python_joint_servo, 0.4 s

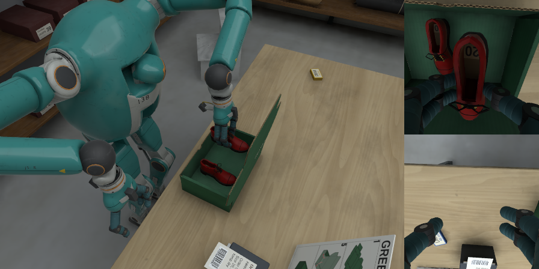R joints 41 108 -35 125 97 -68 -58, 363 -397 970, 16 1 -99, -9 100 0, 72, tips 0 -45 146, 12 43 147, -12 43 147. L joints 116 32 -100 97 94 -65 -3, 460 -22 940, 20 0 -98, 2 100 0, 27, tips 0 21 145, 12 -22 146, -12 -24 147. Torso joints 472. Base. Camera 683 -615 1674, -32 58 -75, 89 46 -1
right.servo_j([0.721, 1.885, -0.605, 2.185, 1.693, -1.195, -1.004])
right.gripper.move(0.072)
right.move_thumb(0.000, -0.045, 0.146)
right.move_index(0.012, 0.043, 0.147)
right.move_middle(-0.012, 0.043, 0.147)
left.servo_j([2.030, 0.566, -1.743, 1.699, 1.643, -1.131, -0.058])
left.gripper.move(0.027)
left.move_thumb(0.000, 0.021, 0.145)
left.move_index(0.012, -0.022, 0.146)
left.move_middle(-0.012, -0.024, 0.147)
torso.move(0.472)
base.move(0.000, 0.000, 0.000)

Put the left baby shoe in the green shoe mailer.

right.move_index(0.012, 0.044, 0.147)
right.move_middle(-0.012, 0.044, 0.147)
left.servo_j([1.955, 0.518, -1.781, 1.673, 1.557, -1.081, -0.021])
left.gripper.move(0.013)
left.move_thumb(0.000, 0.010, 0.141)
left.move_index(0.012, -0.015, 0.144)
left.move_middle(-0.012, -0.012, 0.143)
